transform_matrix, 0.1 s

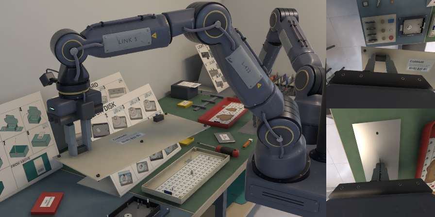R 373 -531 15, 1 0 -100, 100 0 1, 2. L 377 607 360, -1 -1 -100, -20 -98 1, 27. Base. Camera -235 1229 754, 50 -80 -34, -85 -53 -2
right matrix: 0.000 1.000 0.005 0.373 1.000 0.000 -0.002 -0.531 -0.002 0.005 -1.000 0.015; gripper: 0.002
left matrix: 0.981 -0.196 -0.009 0.377 -0.196 -0.981 -0.005 0.607 -0.008 0.007 -1.000 0.360; gripper: 0.027
base: 0.000 0.000 0.000

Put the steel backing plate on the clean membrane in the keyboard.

right matrix: 0.000 1.000 0.008 0.373 1.000 0.000 -0.004 -0.531 -0.004 0.008 -1.000 0.033; gripper: 0.000
left matrix: 0.981 -0.196 -0.012 0.377 -0.196 -0.981 -0.011 0.607 -0.010 0.014 -1.000 0.361; gripper: 0.001
